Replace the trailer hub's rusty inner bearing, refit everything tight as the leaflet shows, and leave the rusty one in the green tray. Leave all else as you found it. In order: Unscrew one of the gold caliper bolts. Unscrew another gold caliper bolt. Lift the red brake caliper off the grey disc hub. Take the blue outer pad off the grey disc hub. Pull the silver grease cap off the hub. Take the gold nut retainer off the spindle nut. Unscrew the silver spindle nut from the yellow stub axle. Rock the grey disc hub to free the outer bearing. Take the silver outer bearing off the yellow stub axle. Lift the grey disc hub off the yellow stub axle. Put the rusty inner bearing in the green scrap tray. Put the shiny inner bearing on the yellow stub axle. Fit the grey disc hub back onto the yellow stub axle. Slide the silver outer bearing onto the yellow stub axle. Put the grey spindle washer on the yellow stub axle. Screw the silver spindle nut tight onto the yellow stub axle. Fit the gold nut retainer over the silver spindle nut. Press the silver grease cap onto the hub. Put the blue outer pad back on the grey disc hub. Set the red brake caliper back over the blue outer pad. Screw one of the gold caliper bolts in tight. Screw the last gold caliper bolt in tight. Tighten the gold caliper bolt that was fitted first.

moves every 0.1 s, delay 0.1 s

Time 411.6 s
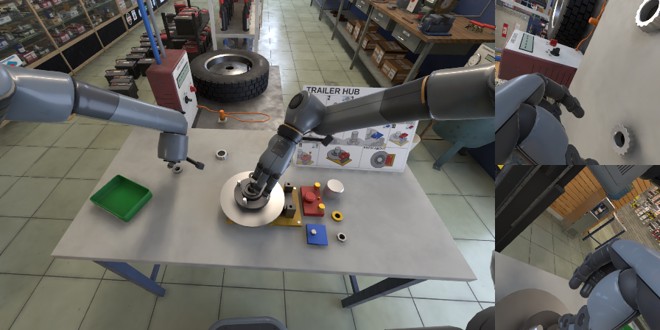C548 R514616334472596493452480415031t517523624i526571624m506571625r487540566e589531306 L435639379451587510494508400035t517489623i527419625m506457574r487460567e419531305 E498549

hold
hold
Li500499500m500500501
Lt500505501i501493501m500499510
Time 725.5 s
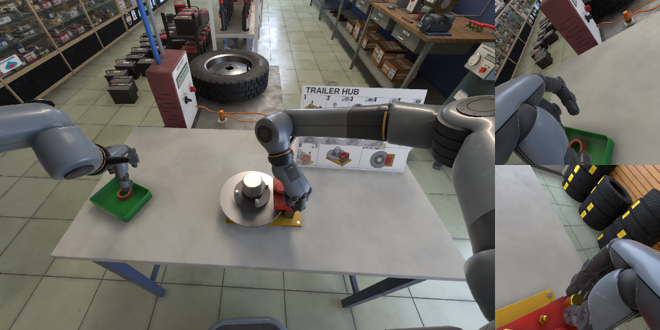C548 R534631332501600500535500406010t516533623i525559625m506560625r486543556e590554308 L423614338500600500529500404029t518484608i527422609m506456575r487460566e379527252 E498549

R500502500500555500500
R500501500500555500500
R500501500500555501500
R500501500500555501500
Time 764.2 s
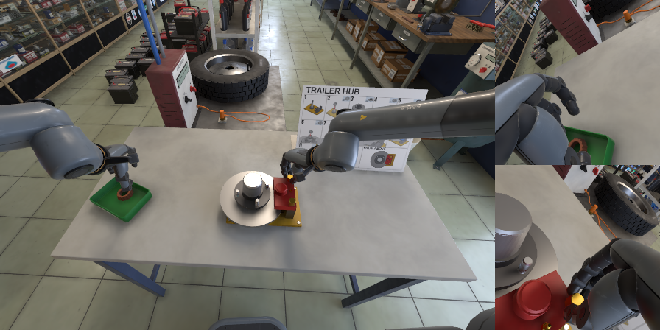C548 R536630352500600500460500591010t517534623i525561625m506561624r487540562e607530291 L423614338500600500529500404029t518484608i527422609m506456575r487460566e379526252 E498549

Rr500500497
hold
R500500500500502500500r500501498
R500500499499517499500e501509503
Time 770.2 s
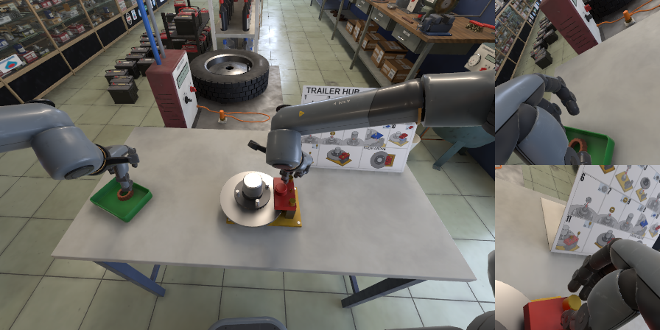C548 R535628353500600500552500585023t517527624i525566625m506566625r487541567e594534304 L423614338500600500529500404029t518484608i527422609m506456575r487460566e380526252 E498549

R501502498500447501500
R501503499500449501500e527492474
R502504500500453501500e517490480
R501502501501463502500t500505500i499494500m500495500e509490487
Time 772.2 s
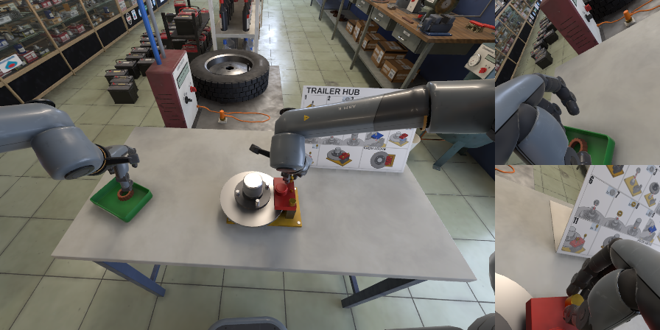C548 R535630353499600500578501563010t517533623i525560625m506561624r487542557e589539308 L423614338500600500529500404029t518484608i527422609m506456575r487460566e380526252 E498549

R501502500499555499500e469515516
R501502501499555499500
R501502500499555499500
R501502500499555500500
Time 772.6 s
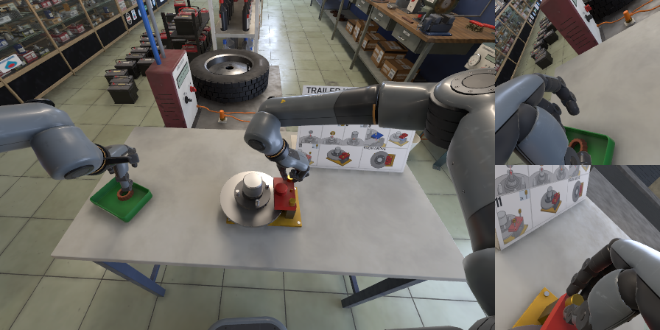C548 R535630353500600501599500485010t517533623i525560625m506561624r486542557e578547313 L423614338500600500529500404029t518484608i527422609m506456575r487460566e380526252 E498549

R501502500499554500500
R501502500500554500500e496519501
R501502500500555500500
R501502500500555500500
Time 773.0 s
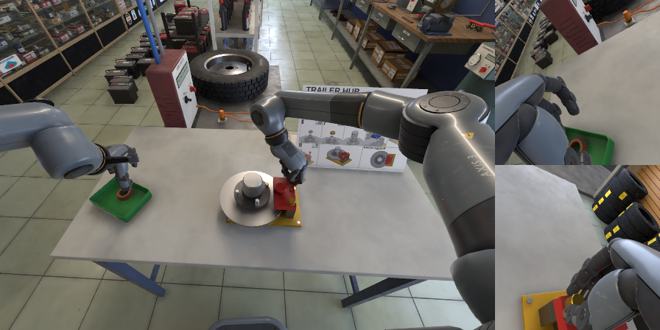C548 R535629353501600500556500417010t517534623i525560625m506561624r486542557e576555314 L423614338500600500529500404029t518484608i527422609m506456575r487460566e380526252 E498549

R501502500500555501500
R501502500500555501500
R500502500500555500500
R500502500500555500500e535505483
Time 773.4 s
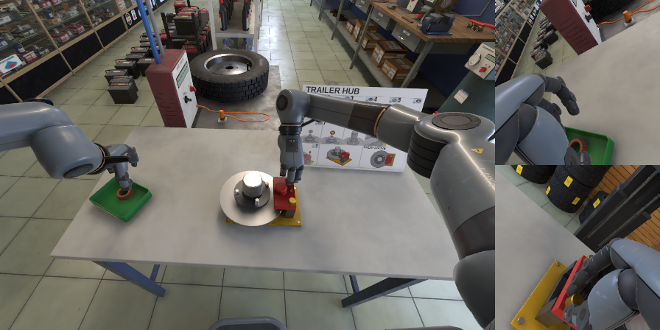C548 R536629352501600500478500403010t516534623i525560625m506561625r486542557e585561310 L423614338500600500529500404029t518484608i527422609m506456575r487460566e379527252 E498549

R500502500501555501500
R499502500501556500500
R499501500501556500500
R499501501501555500500
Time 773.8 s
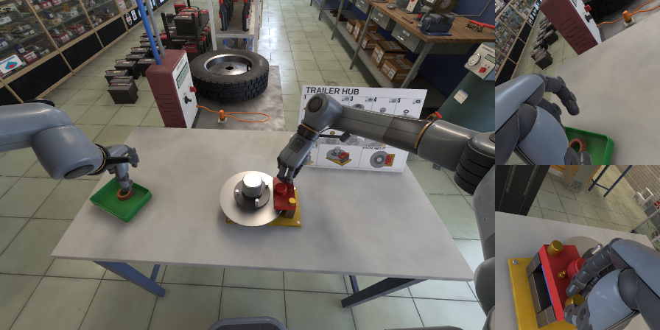C548 R536630352501600500413501451010t517534623i525559624m506562625r486542557e603561299 L423614338500600500529500404029t518484608i527422609m506456575r487460566e379527252 E498549

R499501501501555501500
R500501501501555501500t504521492i499489496m500489495
R500500501501540501500t501510497i500495498m500495498
R500500502500519501500t500499500i500501500m500500501
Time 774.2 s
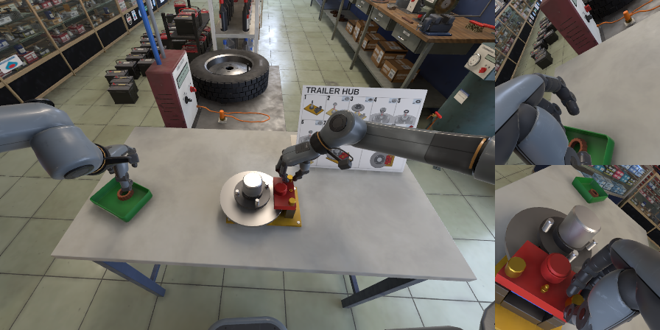C548 R536630352501600500402501522010t517534623i525560624m506562625r486542557e615555287 L423614338500600500529500404029t518484608i527422609m506456575r487460566e380527252 E498549

R500500502500507501500t500499500m500501500
Rt500499500i500502500m500502500
Rt500499500i500502500m500502500
Rt500497500i500503500m500504500
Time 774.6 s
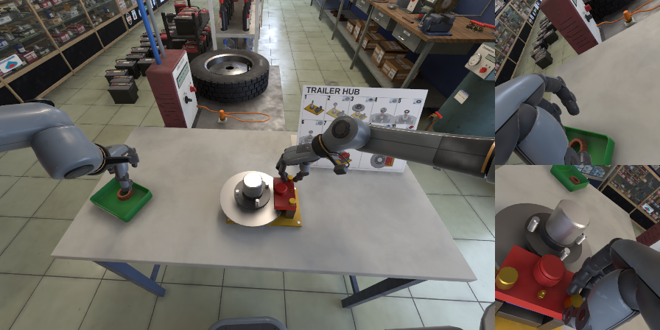C548 R536630352500600500404500528016t517531623i525563625m506564625r486542557e615555286 L423614338500600500529500404029t518484608i527422609m506456575r487460566e379526252 E498549

Rt500496500i500504500r500499504
R500500500500496500500i500504500m500502499r500499505
R500499500500477499500i500502500r500499505
R501497501500457499500r500499505
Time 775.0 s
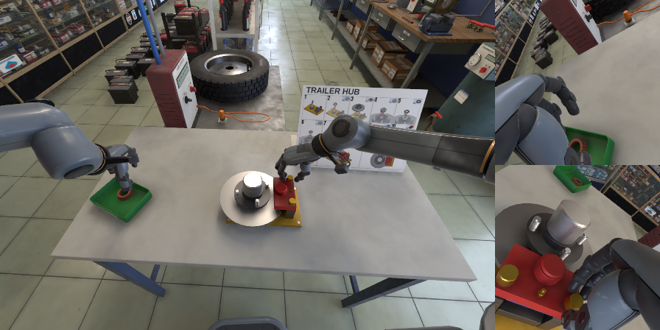C548 R536630352501600500401501513023t517527623i525567625m506567625r487541562e614556288 L423614338500600500529500404029t518484608i527422609m506456575r487460566e379526252 E498549

R500497502500447500500r500499505
R499497502500445500500
R499498501500445500500
R499499501500445500500
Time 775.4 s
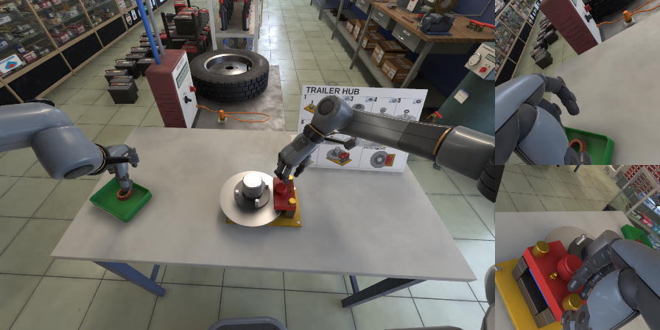C548 R536629352499600500422500437023t517527623i525567625m506567624r487540566e600562300 L423614338500600500529500404029t518484608i527422609m506456575r487460566e379526252 E498549

R499500501500445499500e455496530
R499500501500445499500
R499500500500445499500
R499500500501445499500
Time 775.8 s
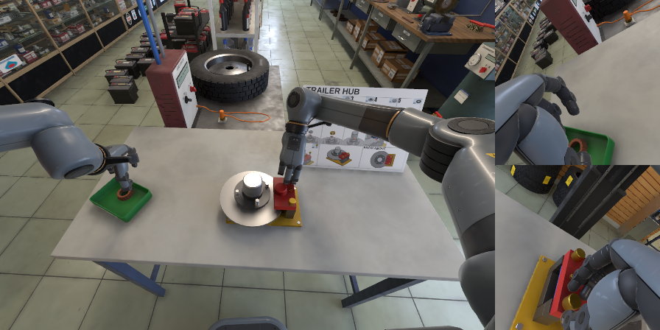C548 R536628352499600500493500400023t517527623i525567625m506567624r487540566e583560311 L423614338500600500529500404029t518484608i527422609m506456575r487460566e380526252 E498549

R499500500501445499500
R500500500501445498500
R499499499501445499500
R499499500500445499500
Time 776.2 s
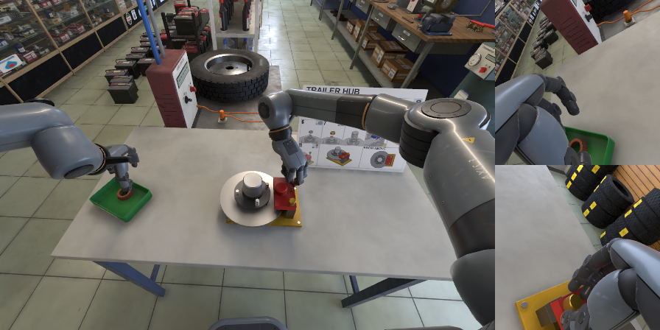C548 R535628353499600500569501428023t517527623i525567625m506567624r487540566e576553314 L423614338500600500529500404029t518484608i527422609m506456575r487460566e380526252 E498549

R499500500500445499500
R500500499501445500500
R500499499501446500500e513474494
R500499498500447500500
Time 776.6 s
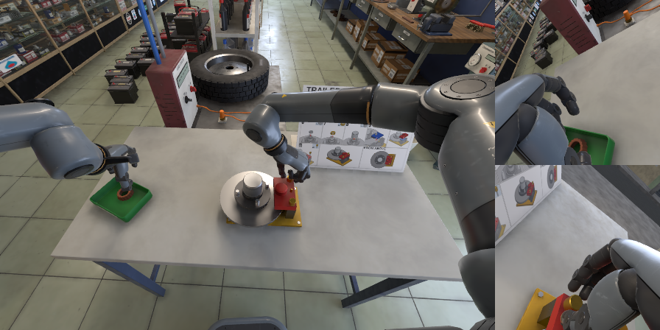C548 R535628353500600500600500503023t517527623i525567625m506567624r487540566e579543312 L423614338500600500529500404029t518484608i527422609m506456575r487460566e380526252 E498549

R500499498500446501500
R500499498501446501500
R500499498501446500500
R500499498500446500500
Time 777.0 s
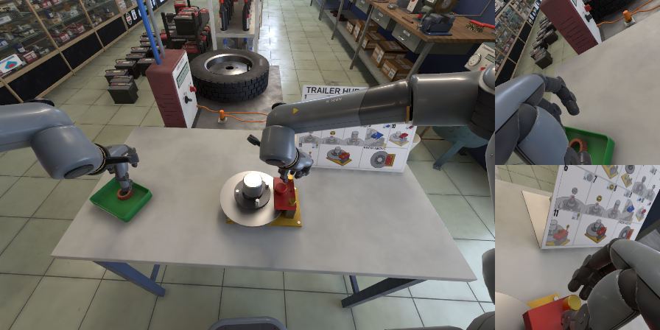C548 R535628353500600500566500575023t517527623i525567625m506567624r487540566e591535306 L423614338500600500529500404029t518484608i527422609m506456575r487460566e380526252 E498549

R501501499500447501500e535486473
R501503499500447502500
R501503499501450502500
R502503499501454501500i500499500e516490481
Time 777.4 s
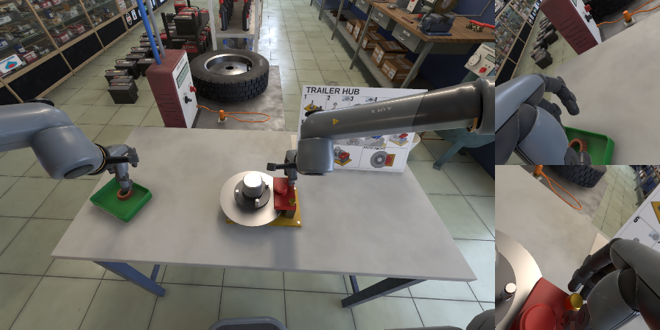C548 R536630352501600500492500600023t517527623i525567625m506567624r487540566e604531295 L423614338500600500529500404029t518484608i527422609m506456575r487460566e379526252 E498549

R501502500501466501500t500504500i499495500m500496500
R500499503501483502500m500500501
Rt500504500i499494500m500501500
Rt500504501i499494500
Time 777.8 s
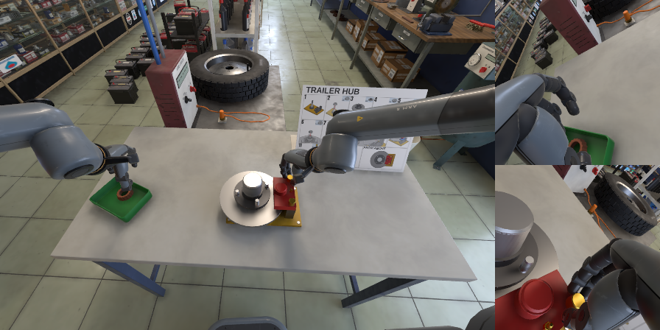C548 R536630352500600501459499591017t517531623i525562625m506566625r487540566e606528292 L423614338500600500529500404029t518484608i527422609m506456575r487460566e380526252 E498549

R501500500499500500500i500498500
Rt500501500i500497499m500499500
R501501500500500500500t501510496i499492497m500494498r500500499
Rt502519492i499487495m500490496r500500497
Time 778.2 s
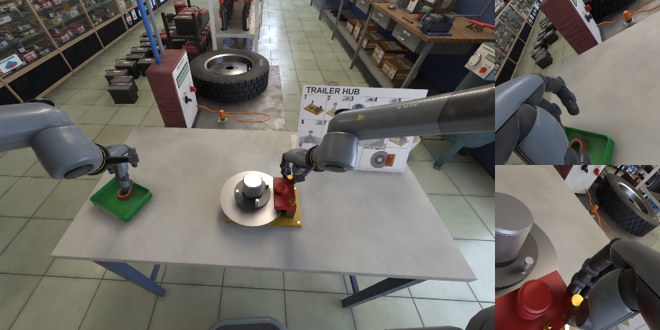C548 R536630352500600500459500591014t517533624i525561625m506565624r487540566e606528292 L423614338500600500529500404029t518484608i527422609m506456575r487460566e380526252 E498549

Rt503524490i499485494m500489495
R501500499499513500500t502519493i499487496m500493498r500500497e502508501
R501500500499533499500t502521492i499486495m500493498r500500497
R501501501499547499500t503519492i499487495r500500497
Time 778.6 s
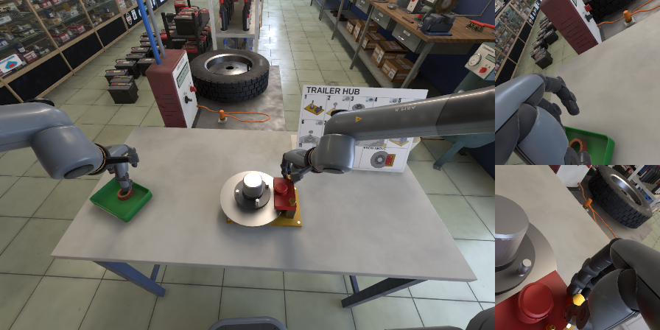C548 R536630352500600499481501598010t516535623i525560625m506563623r487540562e605531293 L423614338500600500529500404029t518484608i527422609m506456575r487460566e380526252 E498549

R501501501500553499500t503521491i499485494m500491496r500500497
R501501501500554499500r500500497
R502501501499555499500m500492497
R502501501499555499500t504522491r500501498
